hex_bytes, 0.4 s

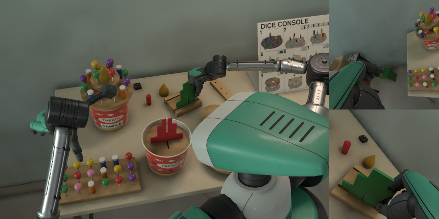R 117 1048 1071, 1 100 -2, -53 2 85, 0, tips 15 37 125, 24 52 126, 6 52 125, -10 40 65, -21 39 59. L -232 691 543, 0 100 0, 66 0 -75, 96, tips 15 12 123, 21 -106 124, 4 -106 125, -13 -107 122, -28 -104 102. Base. Camera 1126, 0 73 68, 100 0 0

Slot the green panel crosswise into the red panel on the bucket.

9CC6F04D17FB7F45D2FFF8008467EA7FF7E77F38017E77F38008007DD80980D7E4800800800800800800000800800800800800800800800800800800800800800800800800800
